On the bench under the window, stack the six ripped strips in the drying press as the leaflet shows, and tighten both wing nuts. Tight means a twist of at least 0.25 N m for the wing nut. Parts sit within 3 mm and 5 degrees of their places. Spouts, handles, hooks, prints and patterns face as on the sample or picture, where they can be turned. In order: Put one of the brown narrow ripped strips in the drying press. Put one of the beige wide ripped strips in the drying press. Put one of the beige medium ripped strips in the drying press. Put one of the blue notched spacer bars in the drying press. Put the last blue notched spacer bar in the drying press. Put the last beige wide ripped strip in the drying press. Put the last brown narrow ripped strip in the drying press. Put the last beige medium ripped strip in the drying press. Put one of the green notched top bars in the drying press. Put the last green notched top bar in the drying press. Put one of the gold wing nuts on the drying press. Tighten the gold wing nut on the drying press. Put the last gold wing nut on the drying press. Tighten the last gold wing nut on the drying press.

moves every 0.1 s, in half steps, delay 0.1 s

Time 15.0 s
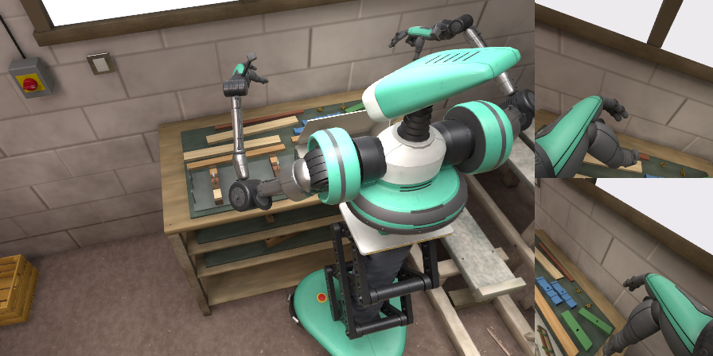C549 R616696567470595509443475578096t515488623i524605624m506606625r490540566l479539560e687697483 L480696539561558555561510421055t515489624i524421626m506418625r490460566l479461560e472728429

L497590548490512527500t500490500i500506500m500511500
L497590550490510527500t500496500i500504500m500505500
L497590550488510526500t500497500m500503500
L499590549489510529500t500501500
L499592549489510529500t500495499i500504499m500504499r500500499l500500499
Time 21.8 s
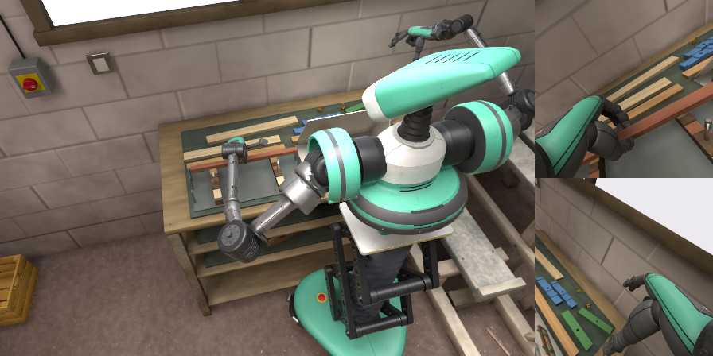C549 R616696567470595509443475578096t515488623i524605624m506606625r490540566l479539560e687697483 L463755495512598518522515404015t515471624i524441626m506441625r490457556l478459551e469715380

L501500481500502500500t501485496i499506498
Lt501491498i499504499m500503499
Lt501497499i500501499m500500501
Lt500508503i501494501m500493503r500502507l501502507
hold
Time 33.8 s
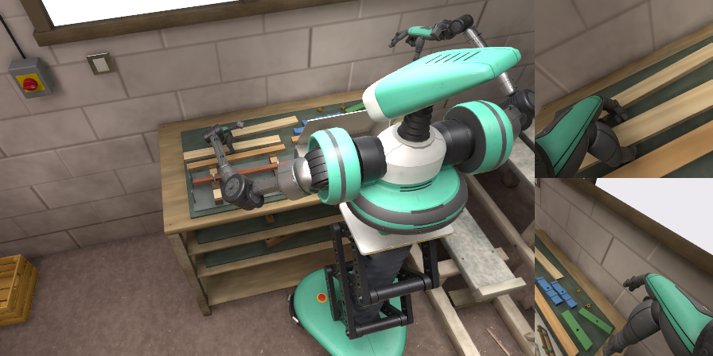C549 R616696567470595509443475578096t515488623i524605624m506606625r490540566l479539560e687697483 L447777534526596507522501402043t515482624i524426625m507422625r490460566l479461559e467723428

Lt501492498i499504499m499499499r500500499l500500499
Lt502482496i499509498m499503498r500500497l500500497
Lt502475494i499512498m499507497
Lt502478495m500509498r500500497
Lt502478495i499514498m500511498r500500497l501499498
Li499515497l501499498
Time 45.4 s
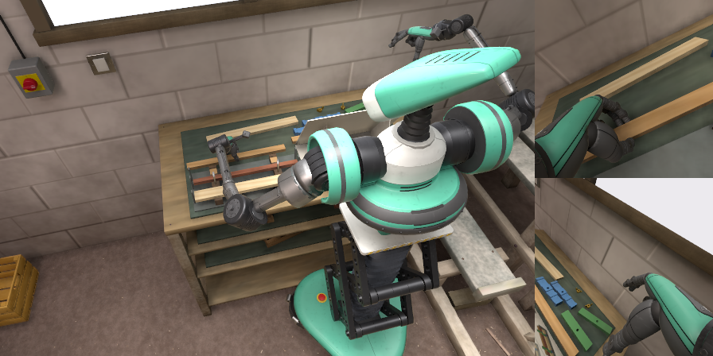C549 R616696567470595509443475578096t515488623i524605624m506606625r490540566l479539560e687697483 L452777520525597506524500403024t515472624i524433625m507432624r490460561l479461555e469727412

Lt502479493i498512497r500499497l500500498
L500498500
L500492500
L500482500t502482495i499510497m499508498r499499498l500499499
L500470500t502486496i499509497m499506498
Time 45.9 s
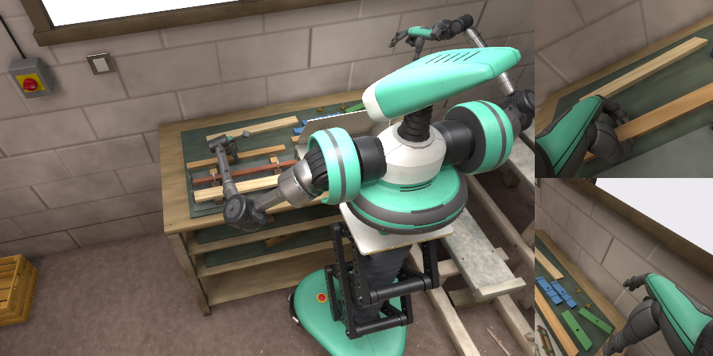C549 R616696567470595509443475578096t515488623i524605624m506606625r490540566l479539560e687697483 L452777520525597506524500403024t515472624i523433625m507433625r491459558l479460553e468727412

L504456495l500499499
L511442488501502498500t502484496r500498499l500499499
L519434474t502482494i499510497m500508497
L528432459500502500500t502480493i499512497
L532442447t502478493m500509497l500499500
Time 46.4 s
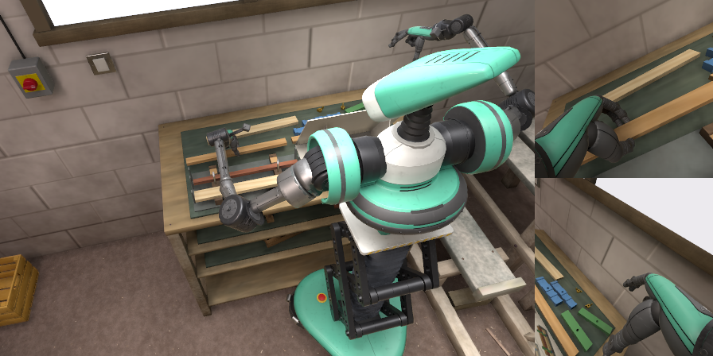C549 R616696567470595509443475578096t515488623i524605624m506606625r490540566l479539560e687697483 L454765517525597507524500403024t515472624i523433625m506433625r490457556l478459551e466723408

L532456439498502499500
L526472442498504499500t502479493
L515484456
L505496474
L501500488
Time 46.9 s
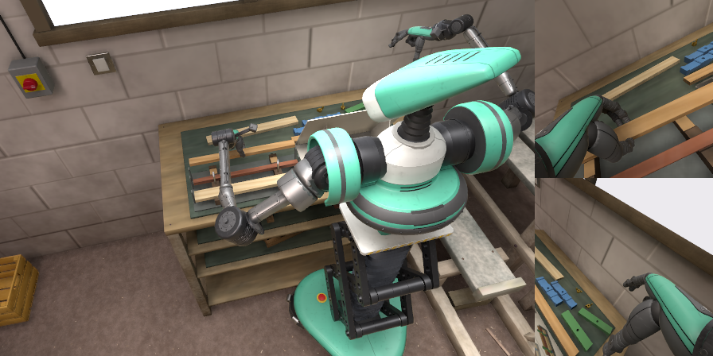C549 R616696567470595509443475578096t515488623i524605624m506606625r490540566l479539560e687697483 L461755504525597506522500402024t515472624i524433625m507433625r490457556l478458551e465719394

L500500497
hold
hold
L500506497
L499512494
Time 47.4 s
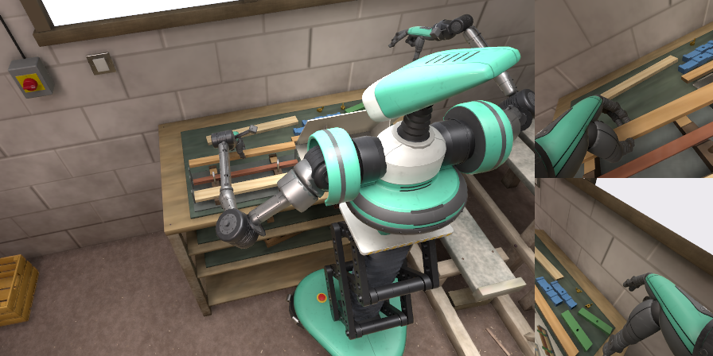C549 R616696567470595509443475578096t515488623i524605624m506606625r490540566l479539560e687697483 L461756503525597506522500402024t515472624i524433625m507433625r490457556l478458551e466720393

L501522496500498500500
L501526498500496503500
L500530500
L500528500
L500528500500498500500
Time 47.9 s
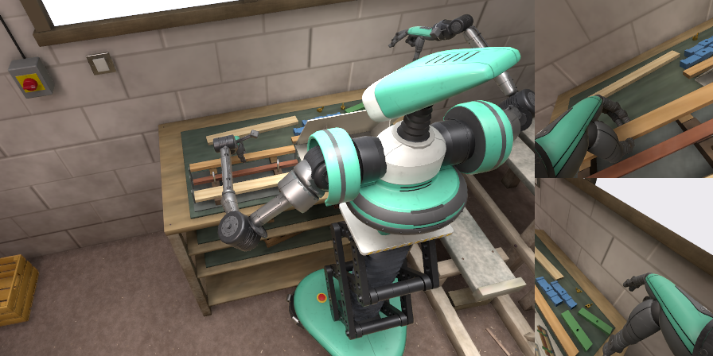C549 R616696567470595509443475578096t515488623i524605624m506606625r490540566l479539560e687697483 L461761502524597506523500403024t515472624i524433625m507433625r490457556l478458551e467721392

L500526500
L500522500499498502500
L500516500
L500508503
L499504504
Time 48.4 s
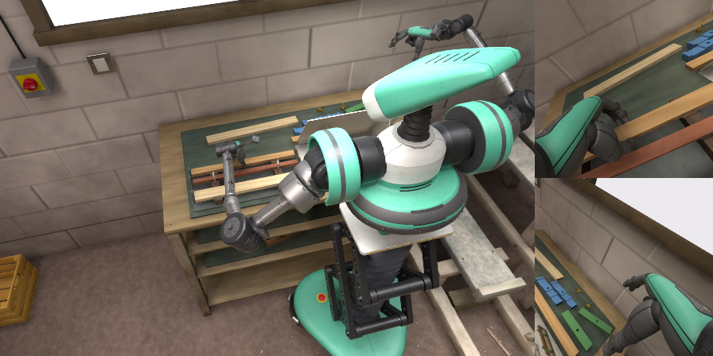C549 R616696567470595509443475578096t515488623i524605624m506606625r490540566l479539560e687697483 L461768502523597506524500403024t515472624i524433625m507433625r490457556l478458551e469723392

L501502498
L502502491
L500502493
L500502500
hold
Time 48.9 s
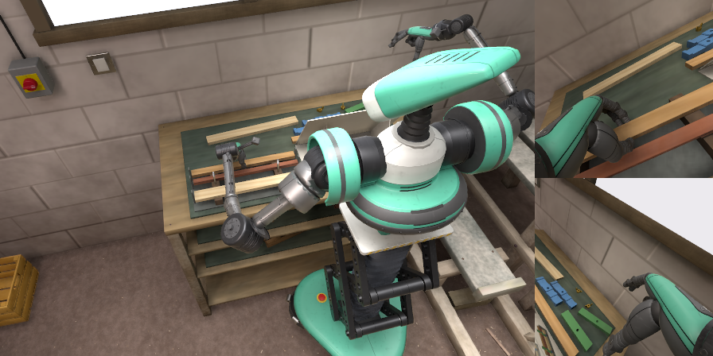C549 R616696567470595509443475578096t515488623i524605624m506606625r490540566l479539560e687697483 L461768502523597506524500403024t515471624i524433625m507432625r490457556l478458551e469723392

hold
L500500500
L500500500
Lt503479493i498513496
Lt501489497i499507498m500505498
Lt500500499i501500500m500501500
Lt500501500i500499500m500499500
Lt500501500i500498500m500498500
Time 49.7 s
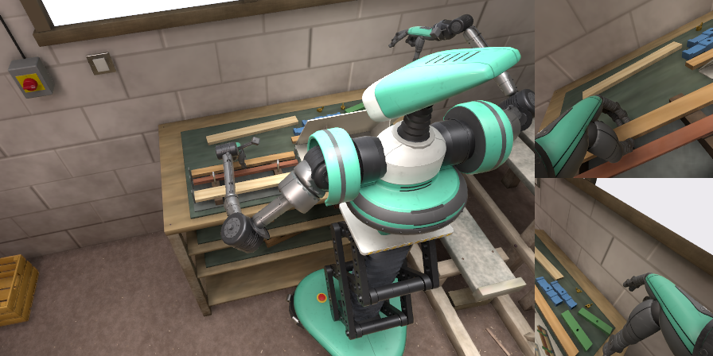C549 R616696567470595509443475578096t515488623i524605624m506606625r490540566l479539560e687697483 L461769502523597506524500403025t515472624i524433625m507432625r490457556l478458551e469723392

Lt500501500m500498500
Li500499500
hold
Lm500501500
L500500500t500501500r500501502l500501501
Lt500501501r500500504l501502505
Lr500501504
Lr500500503
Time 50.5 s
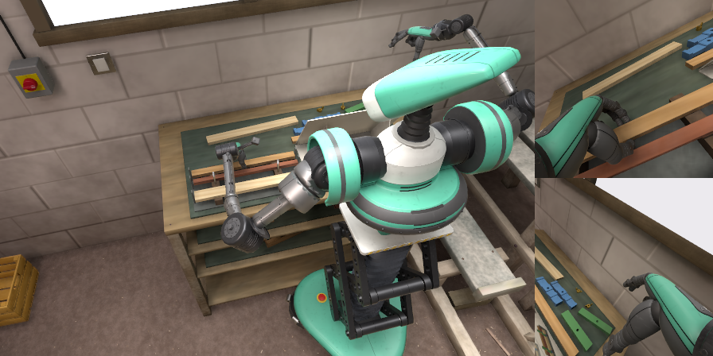C549 R616696567470595509443475578096t515488623i524605624m506606625r490540566l479539560e687697483 L461769502523597506524500403030t515475624i524430625m507430625r490458558l478459552e469723392

L500494500t500501500r500500502
L500486500r500500502l500500501
L502474501r500501501
L503462502498502499500r500501501e486482502
L510444510495504496500r500501501l500501501
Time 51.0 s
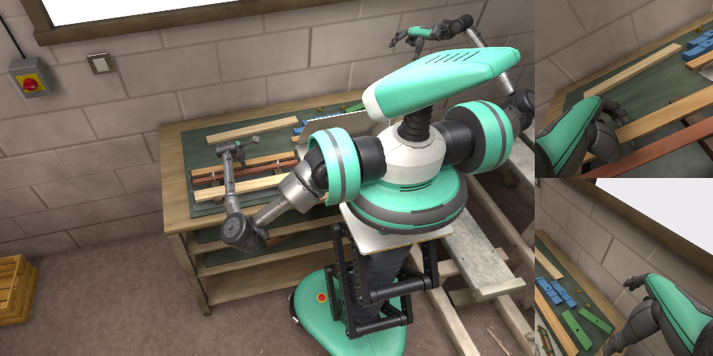C549 R616696567470595509443475578096t515488623i524605624m506606625r490540566l479539560e687697483 L461767502523597506525500403031t515476624i524430625m507431625r490458562l478460556e468723392

L519428519490508493500t500503500i500497500m500497500r500501503l500500501
L529416531486512489500t500505500i500495500m500494500r500501503l500500502
L536408539480514487500r500500502
L539404541478514486500r500500502
L541404543476516485500e489484606
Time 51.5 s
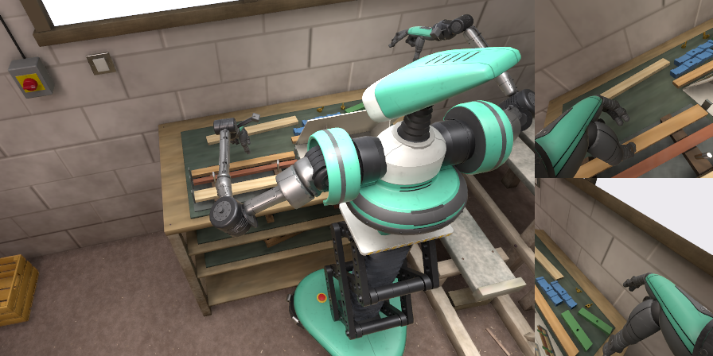C549 R616696567470595509443475578096t515488623i524605624m506606625r490540566l479539560e687697483 L467749507530595494517489402039t514480624i524426625m507426625r490459565l478460558e460714403

L542402544476518485500l501501501e505498621
L545400546476518485500
L544398548478518486500
L547398547478518486500e524460625
L550402547477516488500e524438612
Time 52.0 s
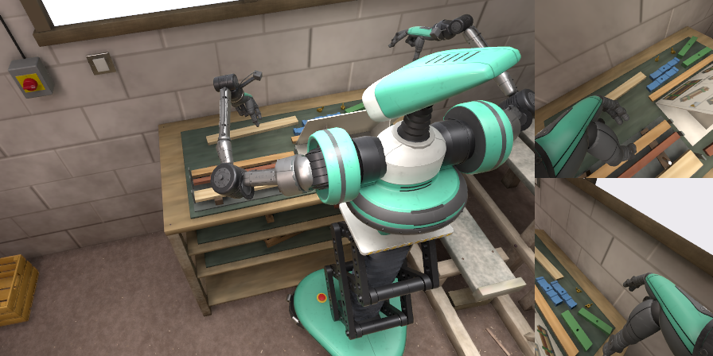C549 R616696567470595509443475578096t515488623i524605624m506606625r490540566l479539560e687697483 L478724517539587470500467406041t514481624i524426625m507425625r490459566l479461559e461710433

L550410547475512494500e523416599
L553422549475508504500e531408593
L556436552473506513500e543402589
L561448555471502519500e560402587
L562454558472500524500e580400587
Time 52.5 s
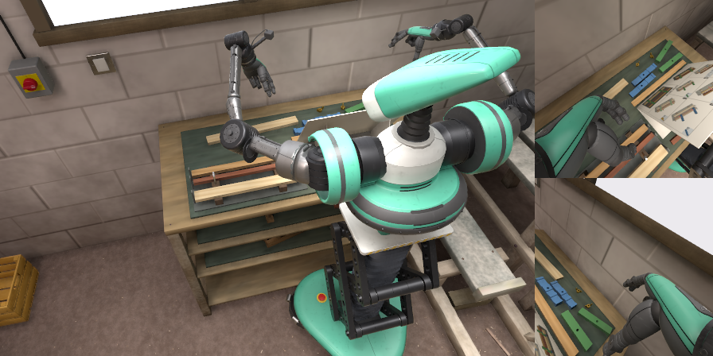C549 R616696567470595509443475578096t515488623i524605624m506606625r490540566l479539560e687697483 L491703529537576447490446416041t514481624i524426625m507425625r490459566l479461559e469690459

L560462554474500525500e598408580
L557470550475500524500e618408573
Re499500502 L554484545483498520500e618426555
L549504544496494515500e600458539
Re500500500 L546536542508490506500
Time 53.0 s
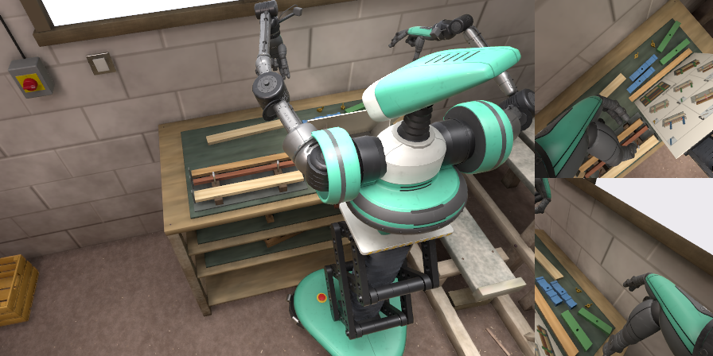C549 R616696567470595509443475578096t515488623i524605624m506606625r490540566l479539560e687697483 L506695541523567430502428431041t514481624i524426625m507425625r490459566l479461559e495667478

L543568539521488498500e466540495
L539584534530486493500e422562477
L539602529534486488500e418580469
L541598528536484485500e431580466
L546602529538484486500
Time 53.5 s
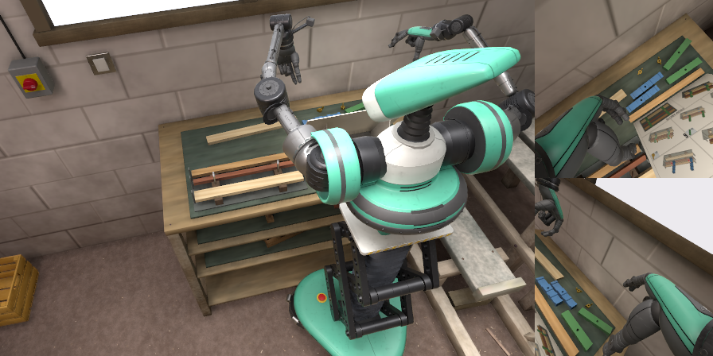C549 R616696567470595509443475578096t515488623i524605624m506606625r490540566l479539560e687697483 L517711551530578445508440420041t515481624i524426625m507425625r490459566l479461559e490675477

L545600531538484486500
L543602529537484487500
L541602528537484487500
L541604528538484486500
L543604529538484486500e492564474
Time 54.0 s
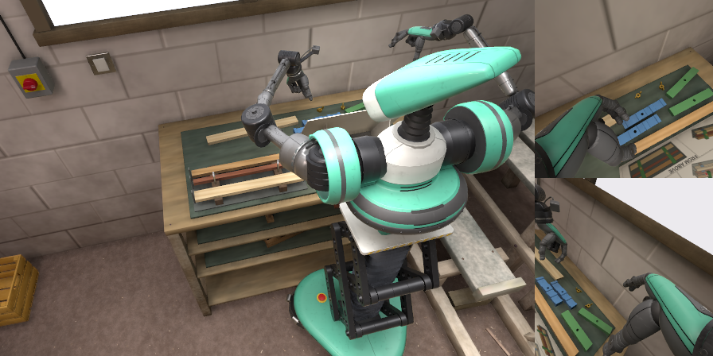C549 R616696567470595509443475578096t515488623i524605624m506606625r490540566l479539560e687697483 L529737560544587475514466407041t515481624i524426625m507425625r490459566l479461559e481693470

L543604529540484487500e501562478
L543596527536486489500
L538588523531486488500
L527568517524488491500
L519546511518492493500
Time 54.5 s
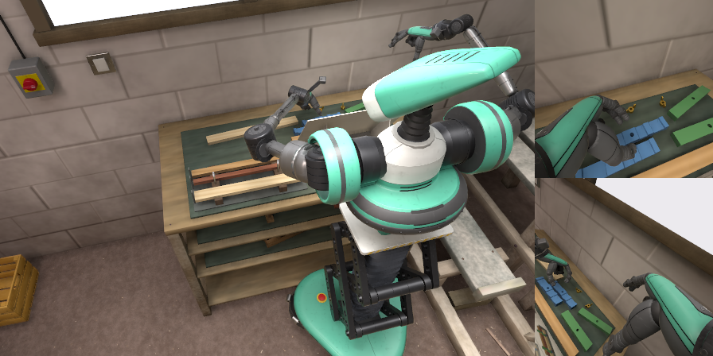C549 R616696567470595509443475578096t515488623i524605624m506606625r490540566l479539560e687697483 L540761569554584507523493403041t515481624i524425625m507425625r490459566l479461559e483709466

L508522506512496497500
L503510502
hold
hold
L500500500
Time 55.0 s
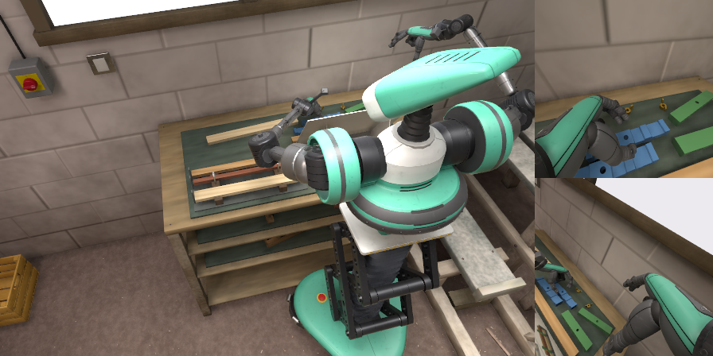C549 R616696567470595509443475578096t515488623i524605624m506606625r490540566l479539560e687697483 L543768571556581516527501404041t515481624i524425625m507425625r490459566l479461559e486714464

L504508505
L510516510
L512522511
L510522510
L503518510
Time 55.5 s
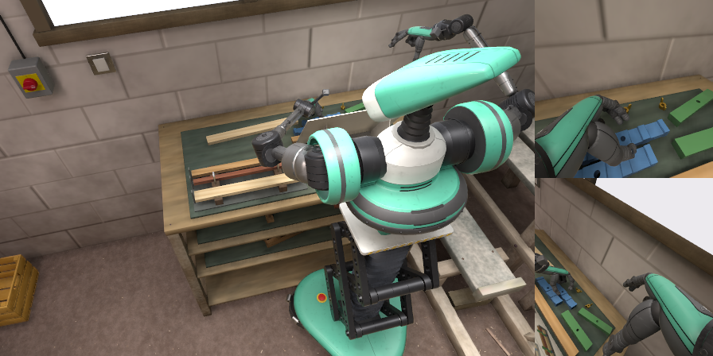C549 R616696567470595509443475578096t515488623i524605624m506606625r490540566l479539560e687697483 L545771573556581516526501404041t514481624i524425625m507425625r490459566l479461559e489715466

L500514510
L495508514
L495508516
L498506513
L497500508
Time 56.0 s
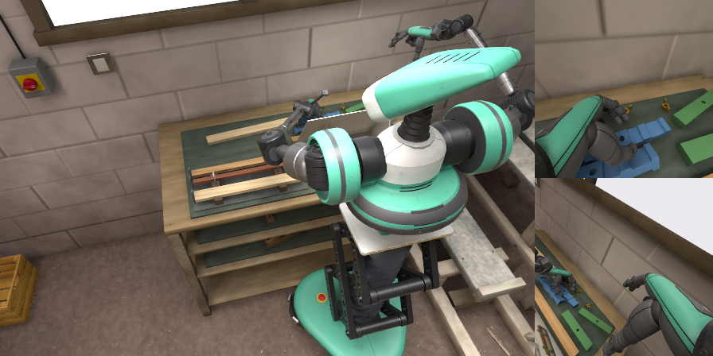C549 R616696567470595509443475578096t515488623i524605624m506606625r490540566l479539560e687697483 L544774576556581516526500404041t516481624i524425625m507425625r490459566l479461559e493715468

L500490500
L500484493
hold
hold
hold
